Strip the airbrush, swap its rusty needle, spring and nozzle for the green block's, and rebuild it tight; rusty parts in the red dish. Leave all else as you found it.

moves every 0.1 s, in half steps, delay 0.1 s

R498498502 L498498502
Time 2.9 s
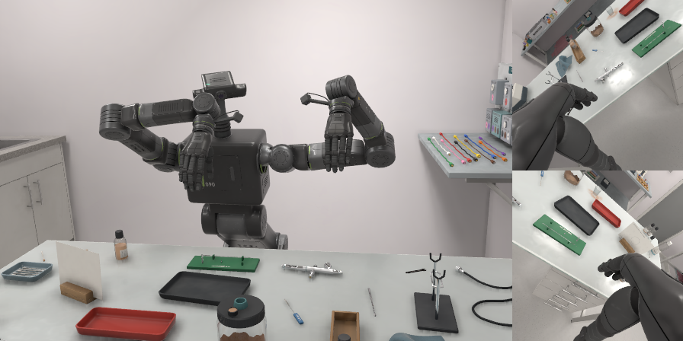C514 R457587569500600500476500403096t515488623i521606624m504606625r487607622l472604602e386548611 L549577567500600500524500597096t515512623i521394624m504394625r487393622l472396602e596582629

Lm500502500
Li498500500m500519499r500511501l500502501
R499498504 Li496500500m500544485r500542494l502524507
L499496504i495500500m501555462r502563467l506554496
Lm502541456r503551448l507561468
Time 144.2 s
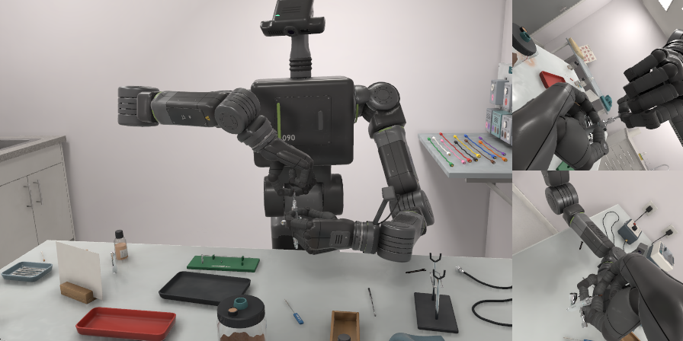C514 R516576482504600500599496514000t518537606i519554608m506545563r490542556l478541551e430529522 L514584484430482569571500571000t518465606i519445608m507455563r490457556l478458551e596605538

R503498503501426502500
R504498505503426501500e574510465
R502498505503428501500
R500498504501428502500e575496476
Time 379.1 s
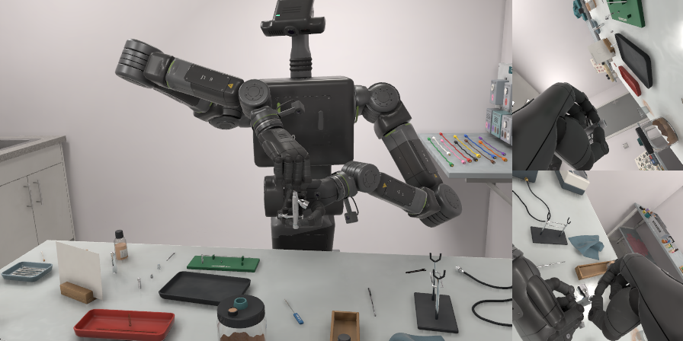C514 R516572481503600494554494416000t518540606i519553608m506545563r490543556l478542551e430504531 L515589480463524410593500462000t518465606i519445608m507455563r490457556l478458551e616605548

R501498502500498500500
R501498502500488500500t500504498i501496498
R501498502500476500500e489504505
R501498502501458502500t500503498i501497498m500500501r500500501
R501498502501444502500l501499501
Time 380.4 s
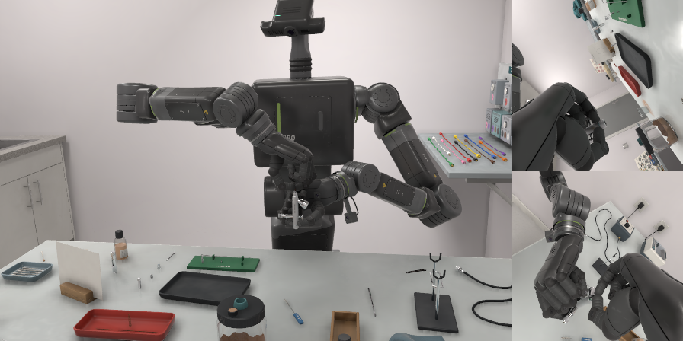C514 R517572482505600500599495514000t518540606i519553608m506544566r490542559l478541553e431529521 L515589480463524410593500462000t518465606i519445608m507455563r490457556l478458551e616605548

R502500504500422500500
R502498504500422500500
R502500505501424502500e578504468
R502498504499424503500
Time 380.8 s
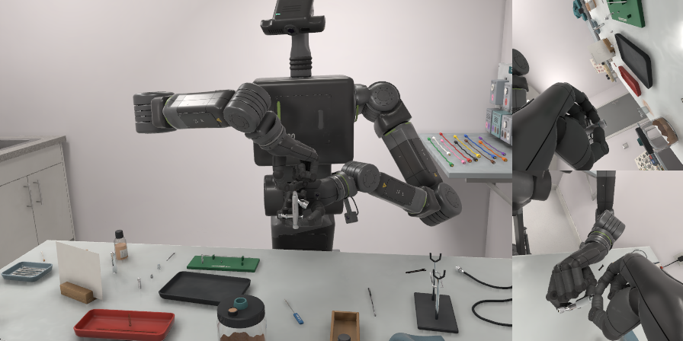C514 R517572482505600503581494558000t518540606i519553608m506544566r490542559l478541554e442532516 L515589480463524410593500462000t518465606i519445608m507455563r490457556l478458551e616605549

R500498504499424503500e582488477
R500498504501424502500
R498498505501432502500
R500500504500446500500
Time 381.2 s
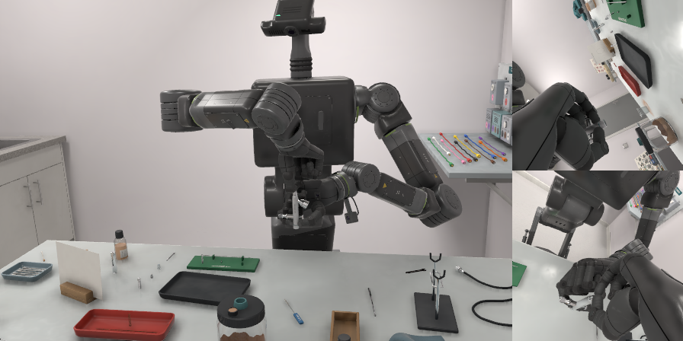C514 R517572482502600505539495592000t518540606i519553608m506544566r490542559l478541554e458530511 L515589480463524410593500462000t518465606i519445608m507455563r490457556l478458551e616605548

R499498503498466501500e533490496
hold
hold
R497500503500500500500
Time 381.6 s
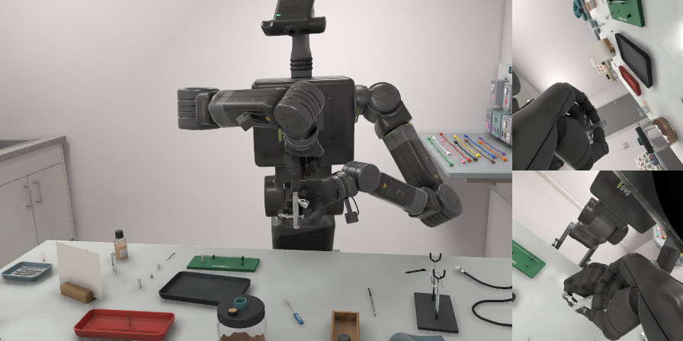C514 R517572483500600505513495599000t518540606i519553608m506544566r490542559l478541554e465529510 L515589480463524410593500462000t518465606i519445608m507455563r490457556l478458551e616605548

hold
Ri500498499
R499498503500502500500t500501500i500499500
R499498503500508500500t500499500i500501500
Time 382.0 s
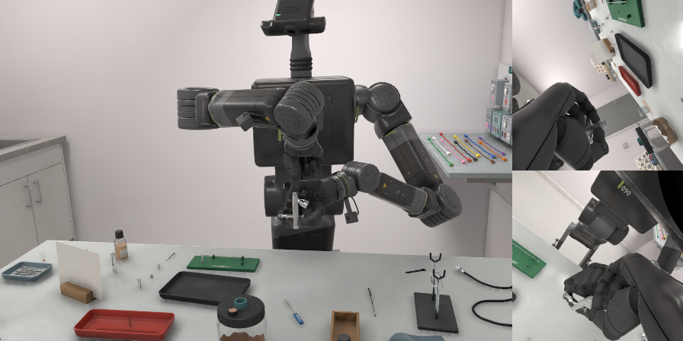C514 R517572483500600505513495599000t518540606i519553608m506544566r490542559l478541554e465529510 L515589480463524410593500462000t518465606i519445608m507455563r490457556l478458551e616605548

R499498503500520500500t500498500i500502500
R499498503500536500500t500497500i500503500
R501498502499560498500t500497500i500503500
R500498500497580499500t500494500i499507500m500500502r500499501l500499501e417500520
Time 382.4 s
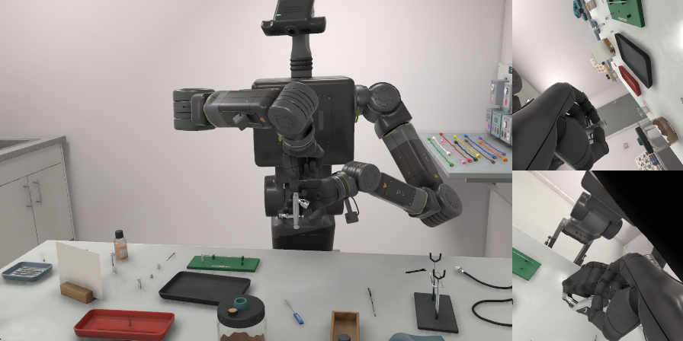C514 R517572483501600505526495596000t517538606i519555608m506544566r490542559l478541554e462530510 L515589480463524410593500462000t518465606i519445608m507455563r490457556l478458551e616605548

R497498499497596499500t500494500m500500504r500500502
R496498500499606498500i499504500m500500506r500501503l500500503e391492540
R498496501499612498500t500499500r500501503l500500503
R498496501499612498500m500500503r500500502l500500503e404474554
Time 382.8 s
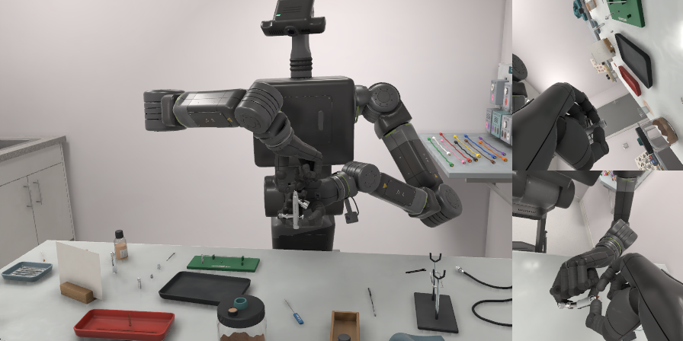C514 R517573482503600503579496561006t517532606i518562608m507544570r490542561l478540555e443530515 L515589480463524410593500462000t518465606i519446608m507455563r490457556l478458551e616605548

R501496502498608496500m500500502r500500502
R501496502498602496500e442444552
R501496502497588497500r500499501l501500501e469424544
R501496502497576499500r500499501
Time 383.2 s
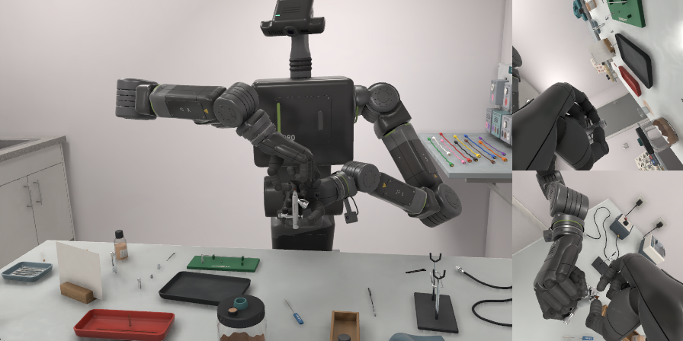C514 R516573482505600499599495489005t517532606i518562608m507543574r490542564l478540558e427522526 L515589480463524410593500462000t518465606i519446608m507455563r490457556l478458551e616605548

R501498502499566498500e510418528
R501498502499564498500r500499501l500499501
R499498503500564500500
R500498504500564500500r500499501e526462504
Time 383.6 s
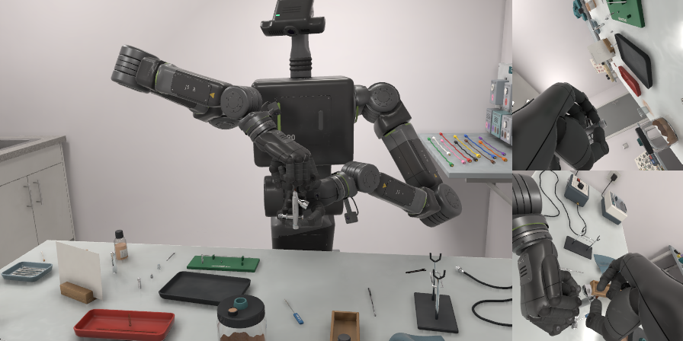C514 R516573481504600495582494443005t517532606i518562608m507543574r490541565l479540559e428505532 L515589480463524410593500462000t518465606i519446608m507455563r490457556l478458551e616605548

R499498503500564500500e512504488
R500498500499576498500e513532470
R497498499499592498500e540518462
R500496500499604498500
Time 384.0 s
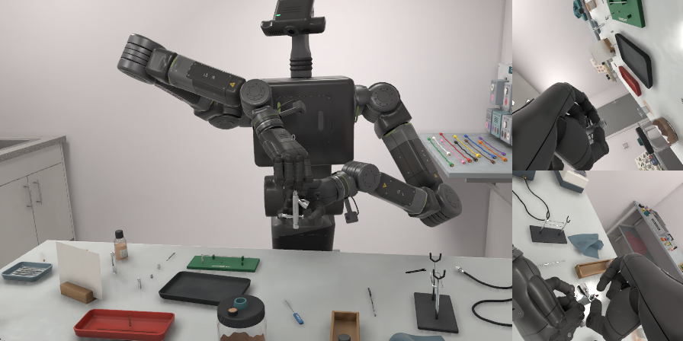C514 R516573482502600494546494411005t517532606i518562608m507543574r490540566l478539559e432503531 L515589481463524410593500462000t518465606i519446608m507455563r490457556l478458551e616605548

R503496503498608501500
R504496505498598501500e603474470
R502496505498578501500
R497498503500550500500
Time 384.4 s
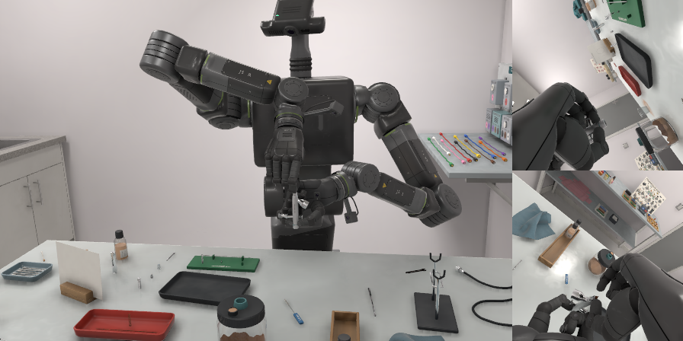C514 R516572482498600493475493403005t517532606i518562608m507543574r490540566l478539559e449500523 L515589480463524410593500462000t518465606i519446608m507455563r490457556l478458551e616605548

R497500503500522500500
hold
hold
hold
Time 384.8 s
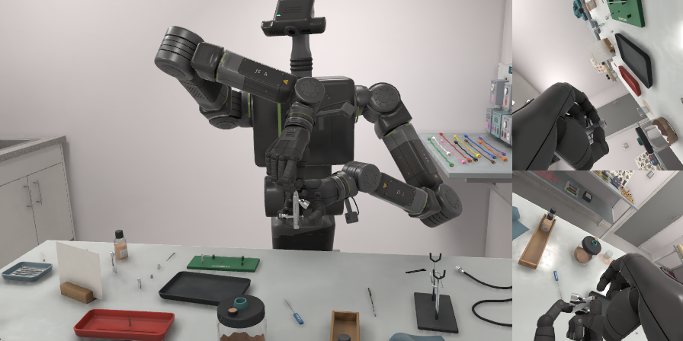C514 R515572482497600493454493411005t517532606i518562608m507543574r490540566l478539559e455499522 L515589480463524410593500462000t518465606i519446608m507455563r490457556l478458551e616605548

R502496504501500502500t500503500i500496500
Rt500505500i500495500
R501496502i501495500
Ri501494499
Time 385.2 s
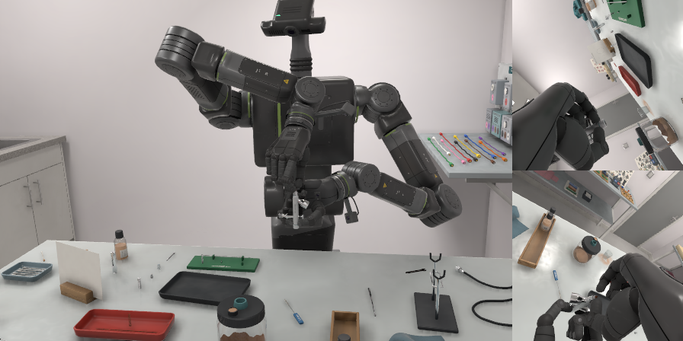C514 R516572482496600494454493411001t517535606i518559608m507543574r490540566l478539559e456499522 L515589480463524410593500462000t518465606i519446608m507455563r490457556l478458551e616605548

R499498503500498500500i501495499
R499498503500496500500t500501500i500495500
R501498502500492500500t500502500i500497500
R501498502500488500500t500503500
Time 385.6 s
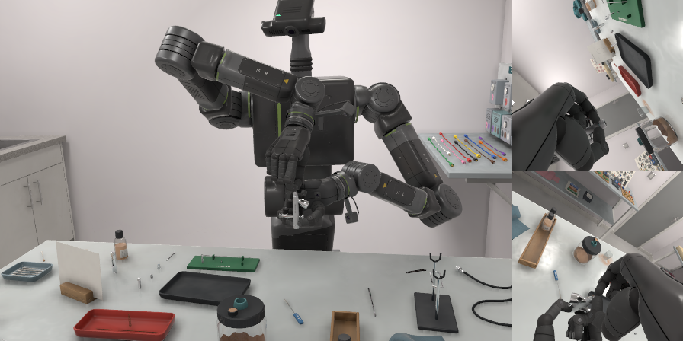C514 R516572482496600494455493411000t517538606i519553608m507543574r490540566l478539559e456499522 L515589480463524410593500462000t518465606i519446608m507455563r490457556l478458551e616605548

R499498503500478500500t500504500
R498498501500466500500t500501499i500497499
R498498501501450502500i501496498m500500497r500500497l501501498e450502516
R498498501501436502500t501502498i501495497
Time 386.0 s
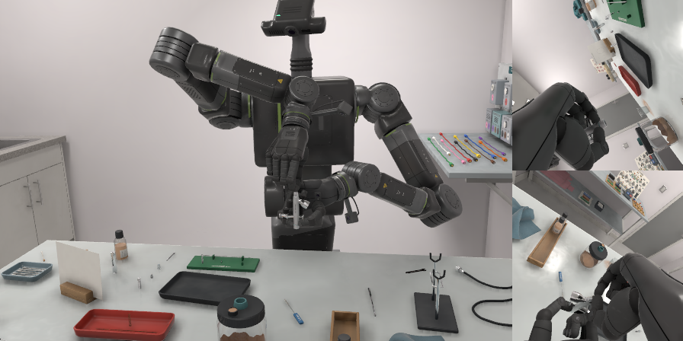C514 R516572482497600494470493405000t517539607i519552608m507543574r490540566l478539559e451500523 L515589480463524410593500462000t518465606i519446608m507455563r490457556l478458551e616605548

R499498503500428500500i501496498m500500497r500500497l501500497
R501498502500426500500m500500497r500500497l500500498e427524524
R501498502500428500500
R501498502500428500500i500497498m500500497r500501498l500501498
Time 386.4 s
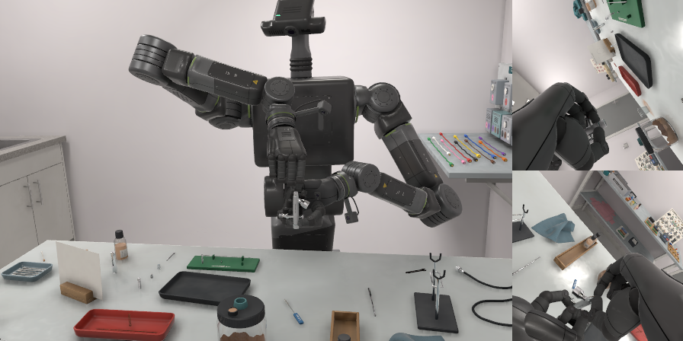C514 R516572482499600493518494402000t518538606i519551608m507543570r490540562l479540556e437503527 L515589480463524410593500462000t518465606i519446608m507455563r490457556l478458551e616605548

R501498502502426499500
R501498502503426501500e463524514
R503498501500430500500
R503498501500430500500
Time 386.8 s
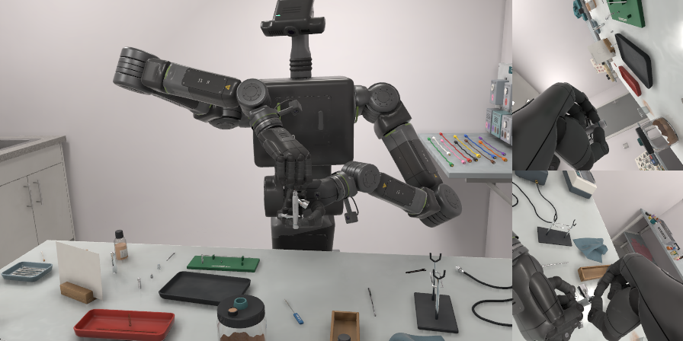C514 R516572482502600495565495424000t518538606i519551608m507544567r490541560l479541555e427508531 L515589480463524410593500462000t518465606i519445608m507455563r490457556l478458551e616605548

R503500501500428500500
R501498502500426500500
R501498502500426500500
R502498504500426500500
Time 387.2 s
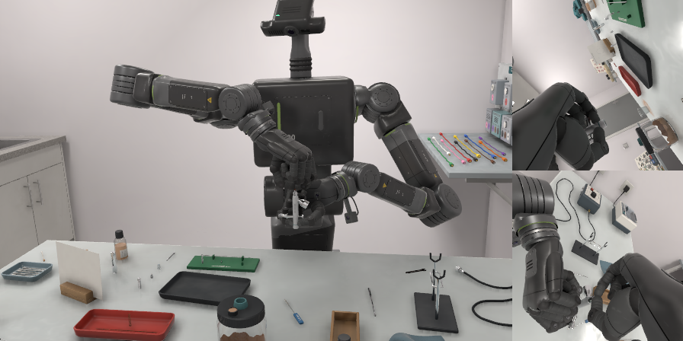C514 R517572482504600497593495465000t518538606i519551608m507544567r490541560l479541555e425519529 L515589480463524410593500462000t518465606i519445608m507455563r490457556l478458551e616605548

R504498505501426502500e534538467
R504498505501426502500
R503498503498426501500
R502500504500426500500e559516465
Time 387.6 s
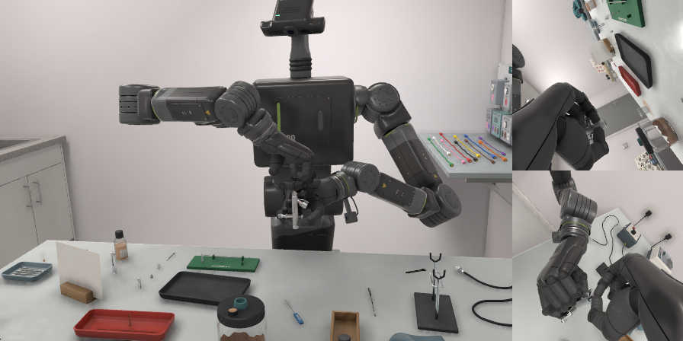C514 R517572482505600500599496516000t518538606i519551608m507544567r490541560l479541555e431528522 L515589480463524410593500462000t518465606i519445608m507455563r490457556l478458551e616605548

R500500504501426502500
R500498504501428502500
R502498504501426502500
R502498504501426502500e577498477 Lt503479488i505520483
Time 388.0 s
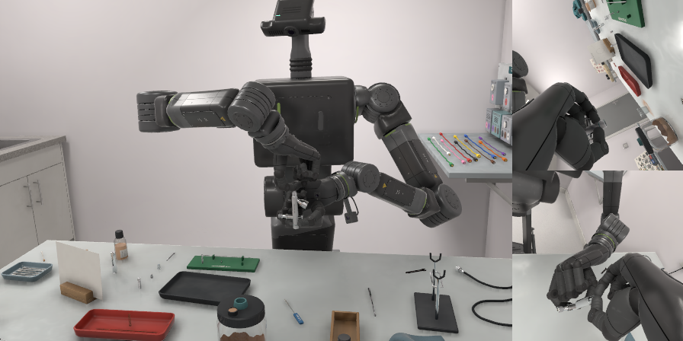C514 R517572482504600503577495563000t518538606i519551608m507544567r490541560l479541555e443531515 L515589480463524410593500462000t518465606i519445608m507455563r490457556l478458551e616605548

R500500504499428503500
R500498504499430503500
R500496504501438502500
R499498503501450502500e549490496
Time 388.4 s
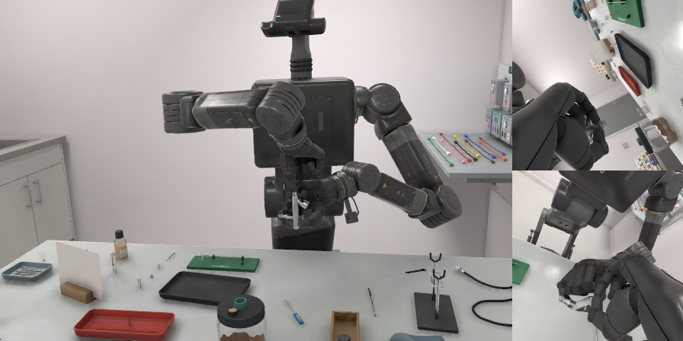C514 R517572483501600504536496593000t518538606i519551608m507544567r490541560l479541555e459531511 L515589480463524410593500462000t518465606i519445608m507455563r490457556l478458551e616606548

R497500503500472500500
hold
hold
R498498501
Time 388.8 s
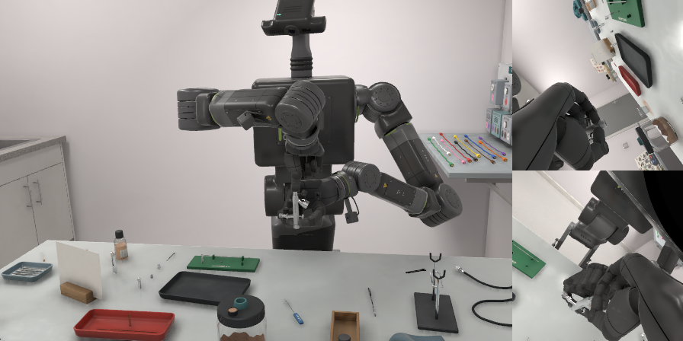C514 R517572483500600505513495599000t518538606i519551608m507544567r490541560l479541555e465530510 L515589480463524410593500462000t518465606i519445608m507455563r490457556l478458551e616605548

hold
hold
Rt500502499i500498499
R499498503500506500500t500501500i500499500
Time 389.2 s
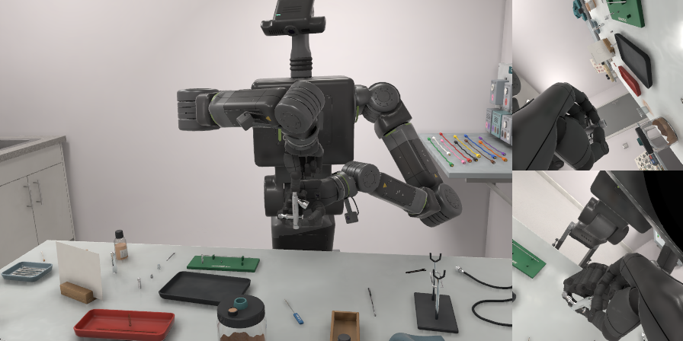C514 R517572483500600505513495599000t518538606i519551608m507544567r490541560l479541555e465530510 L515589480463524410593500462000t518465606i519445608m507455563r490457556l478458551e616605548

R497498503500518500500t500499500i500501500
R497500503499534498500t500498500i500502500
R498500501497558499500t500497500i500503500e441498511
R498498501497578499500t500496500i499505500m500500501r500500501l500500501
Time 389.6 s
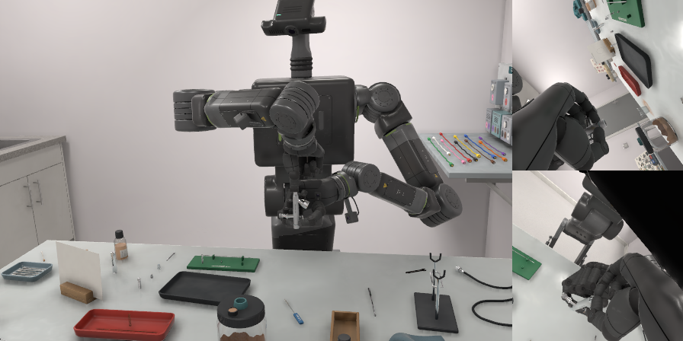C514 R517572483501600505525495597000t518537607i519552608m507544567r490541560l479541555e462531510 L515589480463524410593500462000t518465606i519445608m507455563r490457556l478458551e616605548

R498496501499596498500t500492502i499509500m500500502r500500502l500500502
R498496501498606496500t500495501l500498503e394496536
R498498501498612496500t500499500m500500502r500500502l500498503
R498498501498612496500t500502499m499500505r500500502l500499503e400474555
